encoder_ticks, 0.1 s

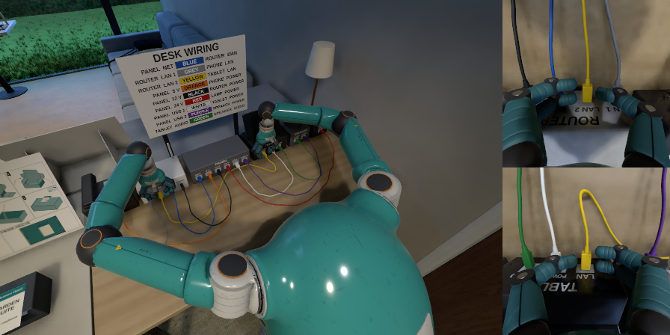R joints 111 59 -67 90 92 -96 -37, 570 -161 42, -1 0 -100, -4 100 0, 24, tips 0 -21 129, 12 20 130, -12 20 131. L joints 102 75 -61 86 93 -95 -61, 582 321 40, 0 -1 -100, 10 100 -1, 24, tips 0 21 129, 12 -20 130, -12 -20 131. Torso joints 336. Base. Camera -63 269 754, 60 -34 -72, -50 -87 -1
3311,2719,1290,3067,3100,960,1632,24,0,-21,129,12,20,130,-12,20,131,3212,2904,1352,3025,3101,971,1359,24,0,21,129,12,-20,130,-12,-20,131,336,0,0,2048

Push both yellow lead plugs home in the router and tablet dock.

3304,2718,1288,3068,3094,967,1632,24,0,-21,130,12,20,131,-12,21,131,3204,2903,1351,3026,3096,979,1359,24,0,21,129,12,-20,131,-12,-20,131,336,0,0,2048
